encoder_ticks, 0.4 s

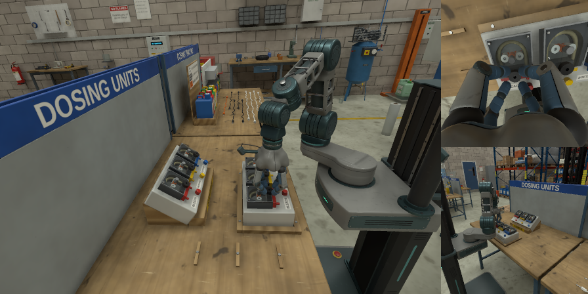R joints 50 -99 6 118 0 56 -167, 377 112 134, 0 0 -100, -82 -58 0, 29, tips 0 -24 157, 24 0 158, 0 24 157, -23 0 157. Torso joints 578. Base. Camera 473 723 612, 9 -88 -46, -100 -8 -5
2620,924,2116,3393,2046,2686,151,29,0,-24,157,24,0,158,0,24,157,-23,0,157,578,0,0,2048

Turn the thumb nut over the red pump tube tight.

2625,922,2121,3401,2044,2667,217,19,0,-19,157,19,0,157,0,21,157,-18,0,157,578,0,0,2048
